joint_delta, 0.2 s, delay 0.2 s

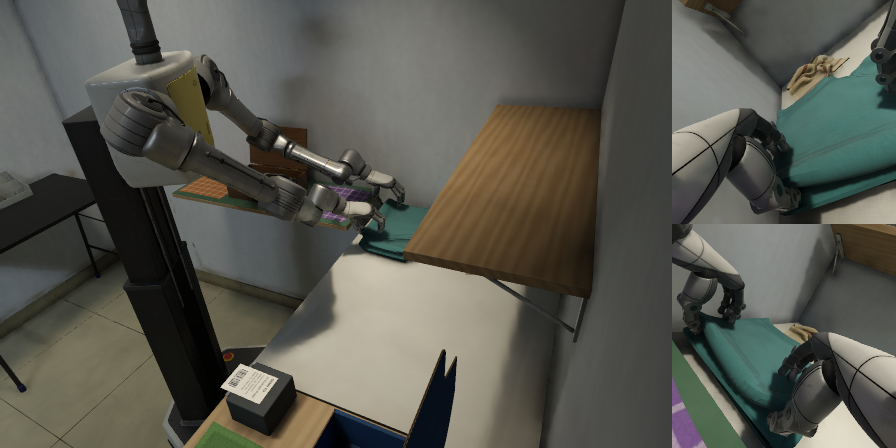R joints 51 -11 -107 51 0 -64 128, 561 238 72, 26 16 -95, 97 -5 25, 52, tips 13 17 134, 24 85 135, 7 85 135, -12 85 131. L joints 13 42 -36 78 23 -21 22, 648 402 71, 24 1 -97, -94 27 -22, 52, tips 13 -17 134, 24 -85 135, 6 -85 136, -11 -86 131. Torso joints 917. Base. Camera 547 -1093 904, -7 85 -52, 100 2 -10

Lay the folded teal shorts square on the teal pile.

R498502502513497489499500t500500500i500500500m500500500r500500500 L492505503510497499502499t500500500i500500500m500500500r500500500 B500500500
